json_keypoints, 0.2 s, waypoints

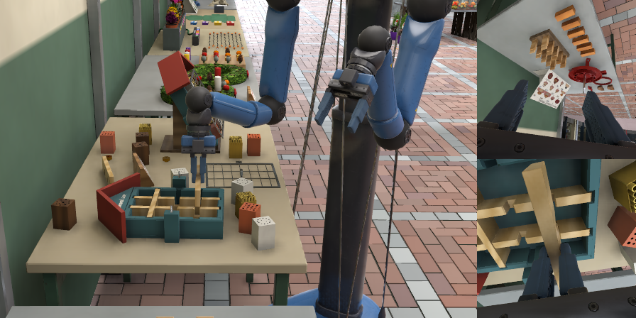R 455 -288 139, 23 13 -97, -50 86 0, 13. L 554 132 406, 69 -12 -71, 17 99 0, 72. Base. Camera 1761 508 797, -83 -42 -36, -46 89 2
{"right": {"points": [428.1, -303.2, 255.0, 463.5, -302.1, 139.2, 446.9, -273.6, 139.0]}, "left": {"points": [470.9, 146.8, 491.1, 562.0, 177.8, 405.9, 546.4, 87.0, 406.0]}, "base": [0.0, 0.0, 0.000]}

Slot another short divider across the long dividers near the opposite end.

{"right": {"points": [424.3, -305.3, 233.8, 456.3, -299.9, 117.8, 446.8, -282.3, 117.8]}, "left": {"points": [471.4, 146.8, 490.8, 562.4, 178.1, 405.6, 546.9, 87.2, 405.6]}, "base": [-0.1, 0.0, 0.000]}
